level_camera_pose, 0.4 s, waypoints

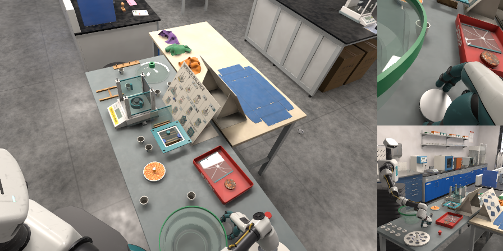R 241 1106 335, -34 94 -6, -30 -5 95, 60, tips 17 9 125, 23 84 126, 7 84 125, -10 40 63, -21 39 57. Base. Camera 1123, 5 76 64, 100 -6 0
R560776334466594494470495595060t500500500i500500500m500500500r500500500l500500500 B500500500

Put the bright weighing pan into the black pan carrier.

R560772334478597496468496595075t498492498i500507499m500508501r500500503l500500503
